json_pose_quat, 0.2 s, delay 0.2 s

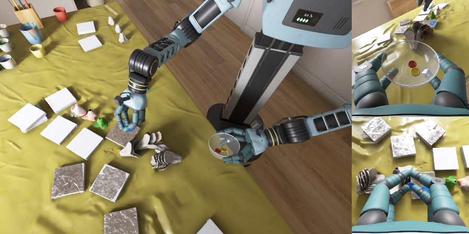R 495 -512 878, 57 -16 -81, -27 -96 1, 0, tips 19 -7 130, 19 6 130, -19 11 132, -19 -9 132. L 474 -173 852, 35 -85 -40, -93 -26 -26, 93, tips 18 55 132, 19 -54 132, -19 -35 132, -19 34 132. Camera 754 -287 1426, -52 -11 -84, -26 96 3
{"right": {"position": [0.495, -0.512, 0.878], "rotation": [0.045, 0.943, -0.126, 0.306], "gripper": 0.000, "thumb": [0.019, -0.007, 0.130], "index": [0.019, 0.006, 0.130], "middle": [-0.019, 0.011, 0.132], "ring": [-0.019, -0.009, 0.132]}, "left": {"position": [0.474, -0.173, 0.852], "rotation": [0.238, 0.621, -0.559, 0.495], "gripper": 0.093, "thumb": [0.018, 0.055, 0.132], "index": [0.019, -0.054, 0.132], "middle": [-0.019, -0.035, 0.132], "ring": [-0.019, 0.034, 0.132]}}

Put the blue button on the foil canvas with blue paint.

{"right": {"position": [0.503, -0.575, 0.814], "rotation": [0.056, 0.934, -0.173, 0.306], "thumb": [0.019, -0.006, 0.130], "index": [0.019, 0.002, 0.130], "middle": [-0.019, 0.004, 0.129], "ring": [-0.019, -0.003, 0.129]}, "left": {"position": [0.473, -0.173, 0.852], "rotation": [0.254, 0.643, -0.531, 0.490], "gripper": 0.078, "thumb": [0.018, 0.045, 0.133], "index": [0.020, -0.039, 0.133], "middle": [-0.018, -0.020, 0.129], "ring": [-0.018, 0.019, 0.129]}}
